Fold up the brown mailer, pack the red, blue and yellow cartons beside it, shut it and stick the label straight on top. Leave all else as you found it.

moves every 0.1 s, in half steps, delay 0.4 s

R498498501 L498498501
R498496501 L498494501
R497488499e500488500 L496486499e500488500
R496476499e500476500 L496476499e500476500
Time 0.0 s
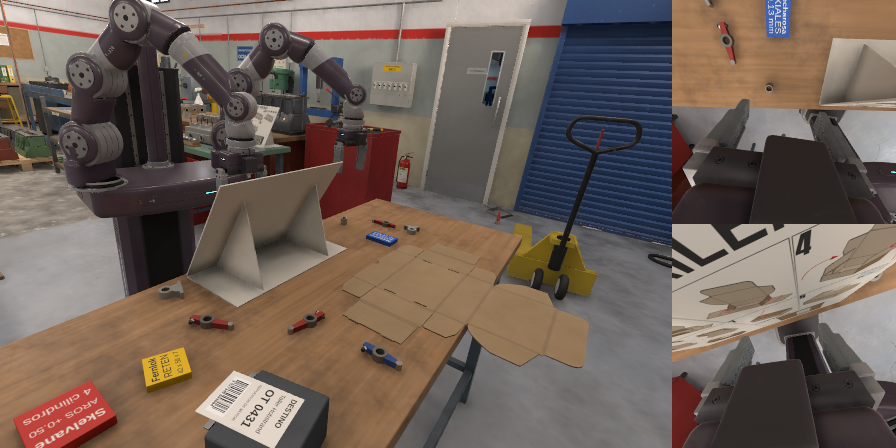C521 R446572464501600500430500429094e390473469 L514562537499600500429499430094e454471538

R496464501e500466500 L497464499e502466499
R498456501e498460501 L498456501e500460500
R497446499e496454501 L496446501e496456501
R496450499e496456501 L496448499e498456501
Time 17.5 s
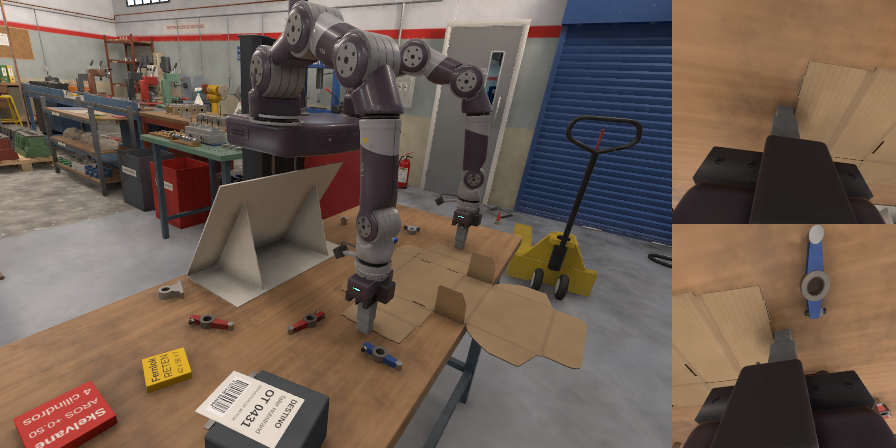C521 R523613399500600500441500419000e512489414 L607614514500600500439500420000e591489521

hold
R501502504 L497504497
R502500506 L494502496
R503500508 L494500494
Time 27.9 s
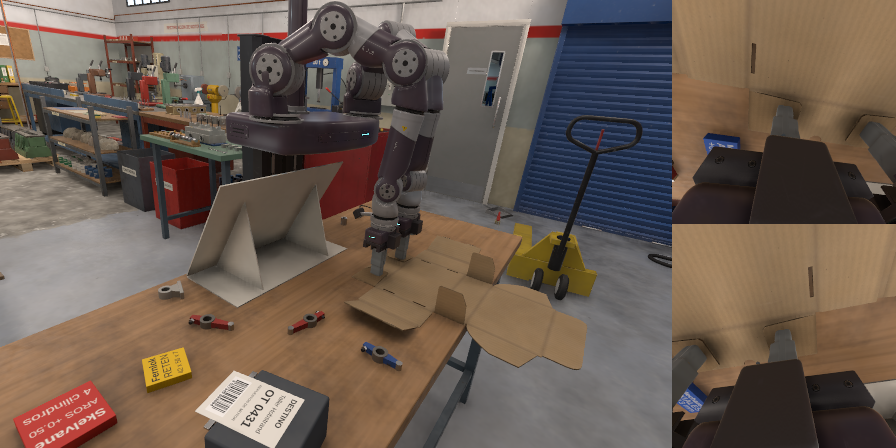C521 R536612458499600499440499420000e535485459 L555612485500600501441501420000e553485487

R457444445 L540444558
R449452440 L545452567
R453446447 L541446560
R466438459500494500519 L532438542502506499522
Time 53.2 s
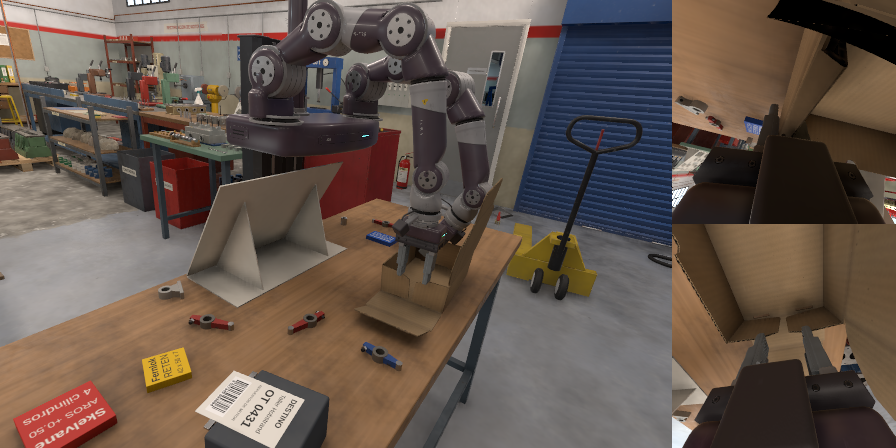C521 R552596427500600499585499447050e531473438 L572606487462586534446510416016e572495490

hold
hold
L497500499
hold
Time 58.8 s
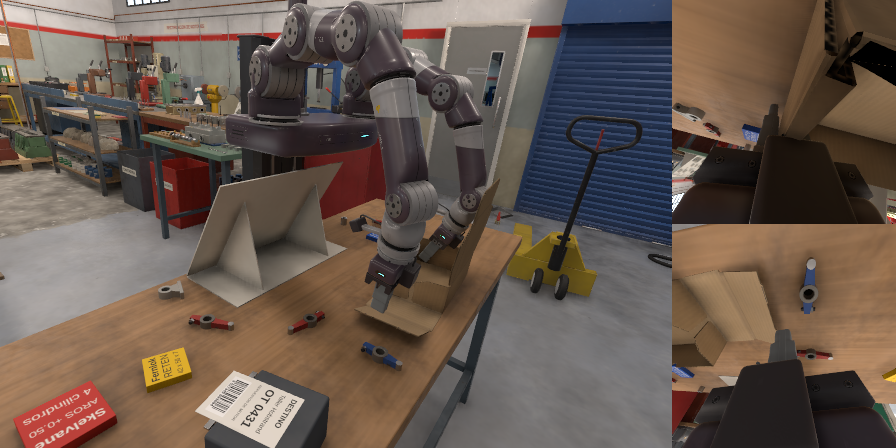C521 R528595393492597521447514416000e511479410 L572610487466588533447511416018e572498490

R505566513514500491500
R508524523515500488500
R515478531519500487500
R520458533521500486500
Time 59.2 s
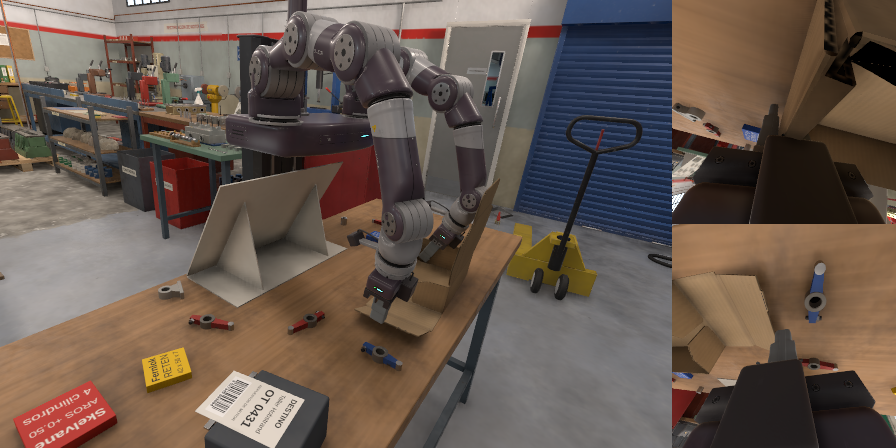C521 R528604394495596526448520417000e511486408 L572610487466588533447511416018e572498490

R522462539522500486512
R521478541519502489500
R521492541516502490522
R523490541517500489500
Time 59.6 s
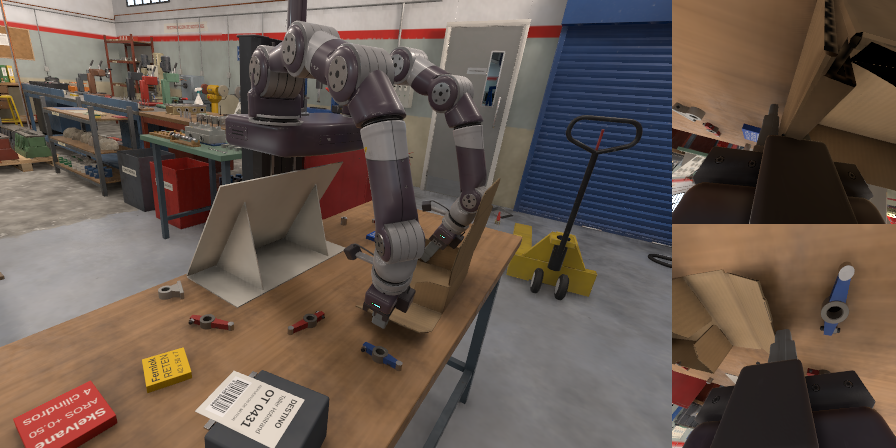C521 R531606399503592538451535420000e509494407 L572610487466588533447511416018e572498490

R525482540519500489516
R524480542516500490500
R525482546511500494516
R525488553508496504500
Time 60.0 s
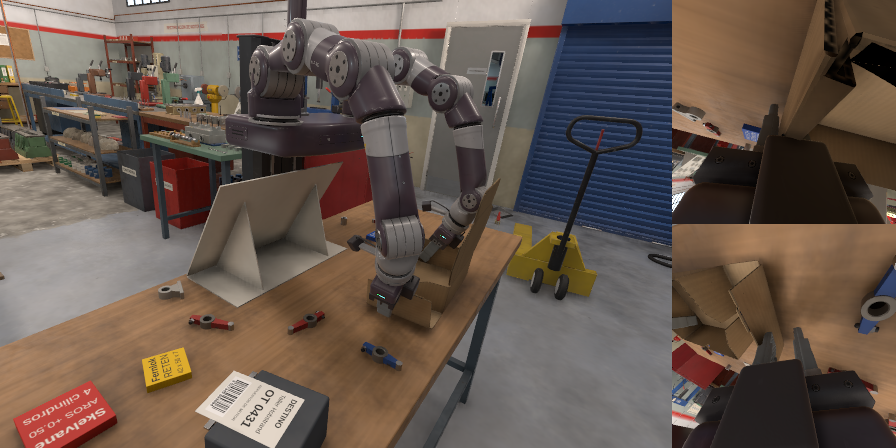C521 R535602407511586550454549426028e509492407 L572610487466588533447511416018e572498490

R523496558507490512509
R517496558505488515500
R510492556505490513500
R508492550499490515500
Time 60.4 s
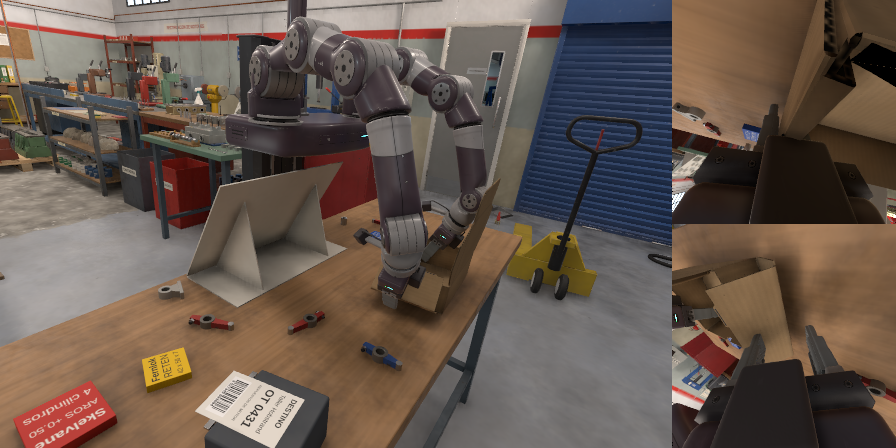C521 R541598416515580558457558431059e511491409 L572610487466588534447511416018e572498490

R509492543492492520496
R508492535487494522500
R503494531484492525494
R498500524484494525500
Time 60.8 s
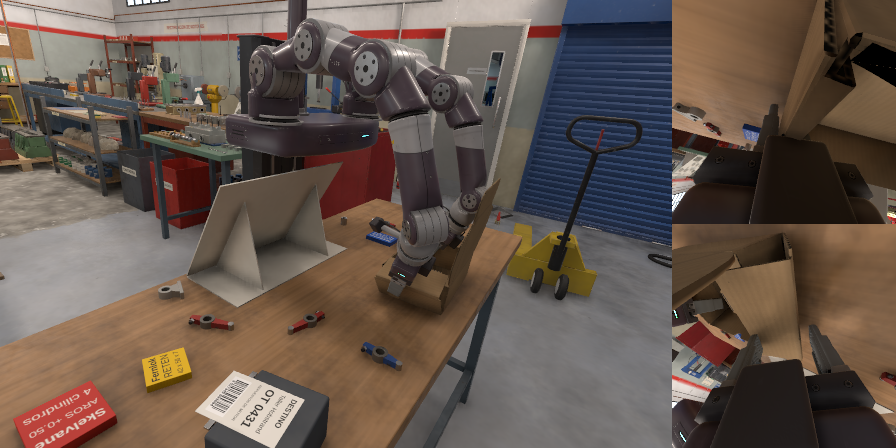C521 R545597430500579561456555429068e521490417 L572610487466588534446511416018e572498490

R494506519484496525496
R490514514482496526500
R488522513479496525494
R484528510480498522500
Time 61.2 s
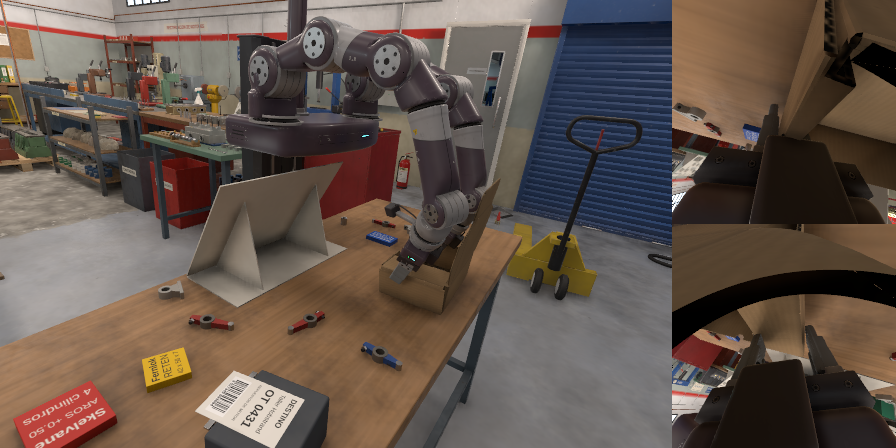C521 R546596436483584551451537421059e529487426 L573610487466588534446511417018e572498490

R487532505483498517500
R489534500483500512500
R487534498483500512491
R488524491481500513500
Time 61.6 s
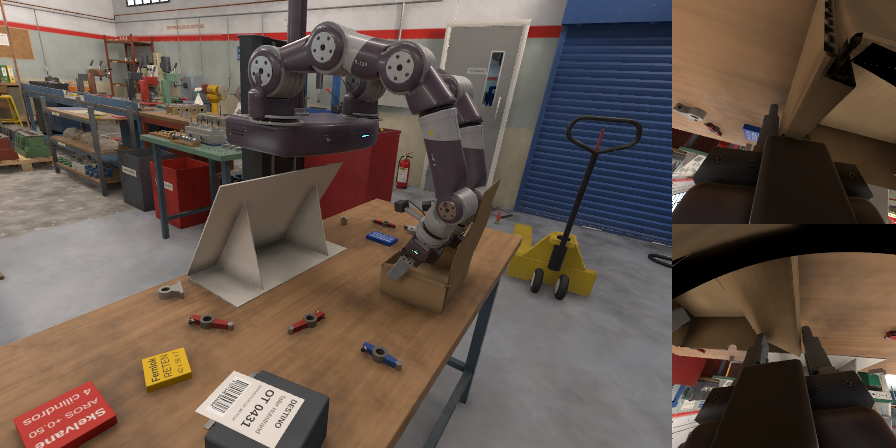C521 R544599439468586539448518417049e533488432 L573610487466588534446511417018e572498490

R490514489479498512500
R495506491486498507500
R496504495494500502500
hold
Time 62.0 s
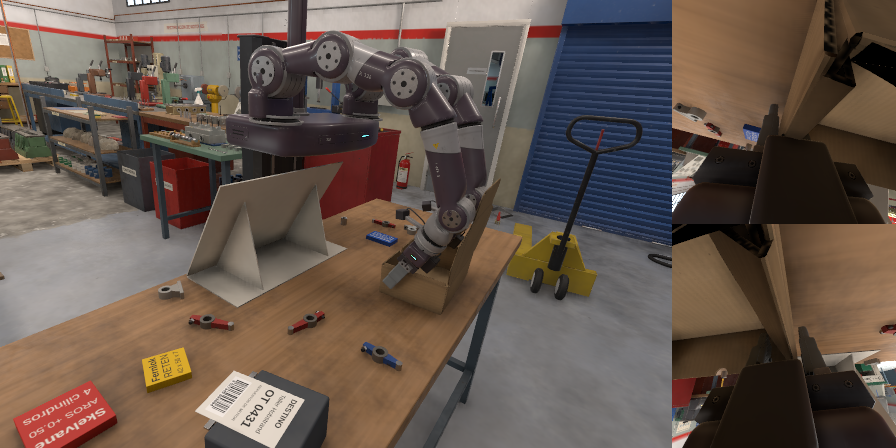C521 R542606439458586528447502415041e536495437 L573610487466588534446511417018e572498490

R499502496500500500494
R499502498
hold
hold
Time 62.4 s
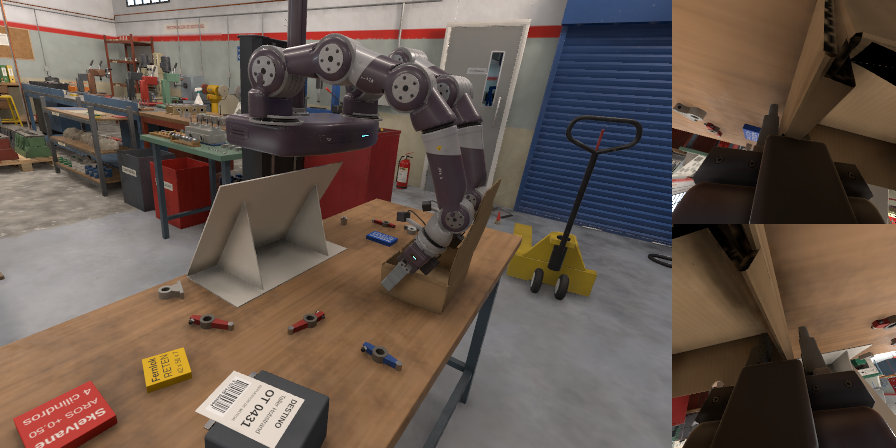C521 R541607437455587521447493415041e537497439 L573610487466588534446511417018e572498490

hold
hold
R497500497498500501494
R494498496496500501500
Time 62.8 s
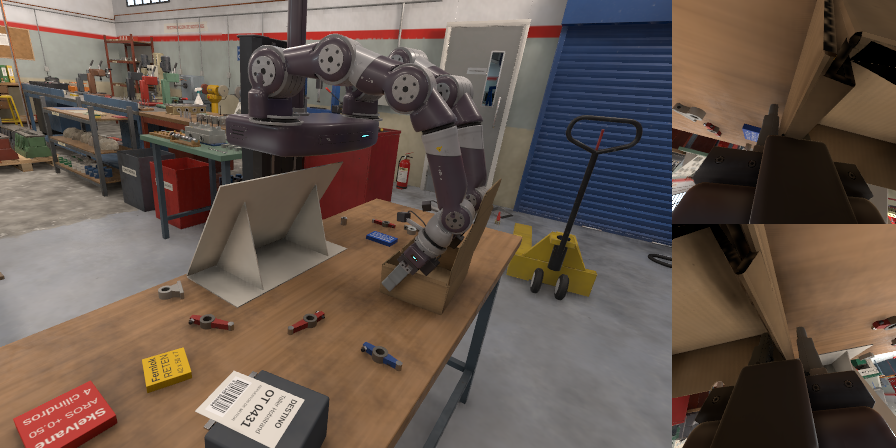C521 R541607437455586521447493415036e537497439 L572610487466588534446511416018e572498490

R494498496497500503500
R494498494497500503494
R494498494497500503500
R494498494497498503494
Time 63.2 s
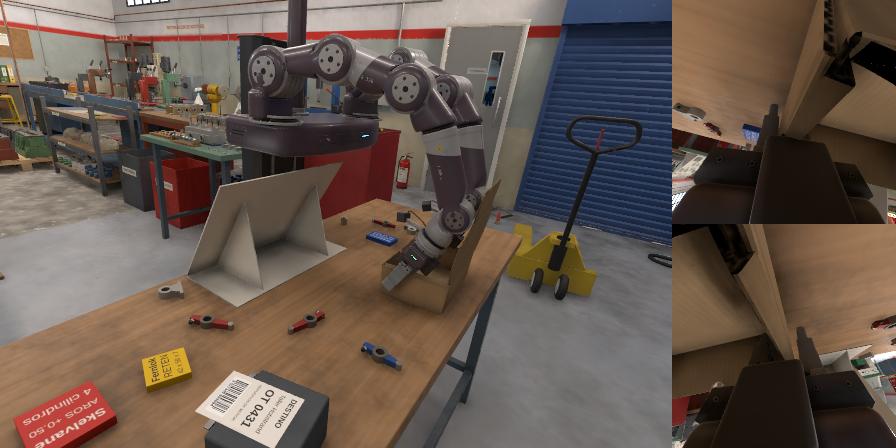C521 R541607437455587520447492415031e537497439 L572610486466588534446511416018e572498490

R494498494497498503500
R494498494497500503494
R493498492497500503500
R494498494497498503494
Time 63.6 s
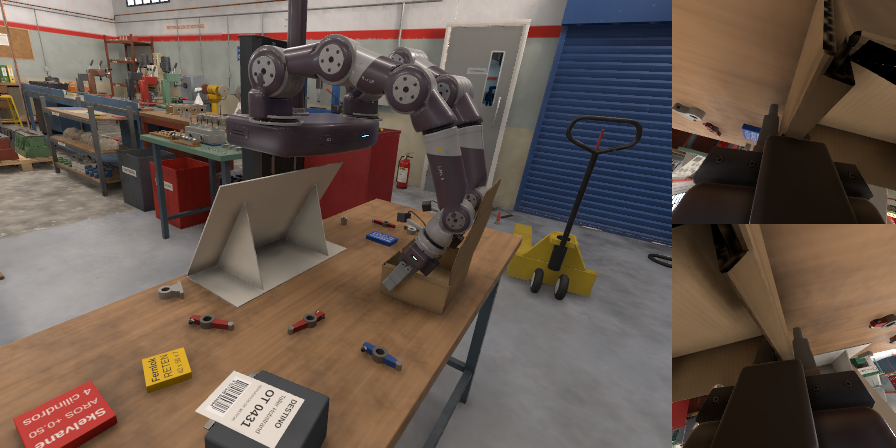C521 R541607436453586519447490416023e537497439 L572610486466588533446511416018e572498490

R494496494
R494496496497500503494
R494498496
hold
